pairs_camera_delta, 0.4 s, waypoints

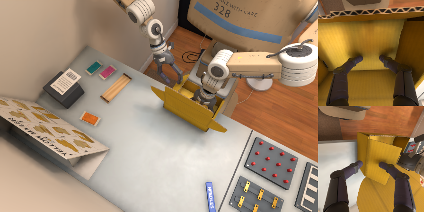R 59 -105 880, 37 72 59, 76 13 -64, 39, tips 0 -29 146, 0 27 145. L 172 26 925, -9 51 85, 84 50 -21, 40, tips 0 28 146, 0 -28 147. Base. Camera 873, 1 -41 -91

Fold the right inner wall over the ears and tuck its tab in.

R: position x=+16 y=+17 z=+15 rotation rx=+5.7 ry=-7.4 rz=+5.4 grip=+3 thumb thumb_x=+0 thumb_y=+0 thumb_z=+0 index index_x=+0 index_y=+3 index_z=+1 | L: position x=+1 y=+3 z=+7 rotation rx=+0.1 ry=+0.2 rz=+0.1 grip=+3 thumb thumb_x=+0 thumb_y=-1 thumb_z=+0 index index_x=+0 index_y=-4 index_z=+2 | base forward=+0 left=+0 turn_left=+0.0
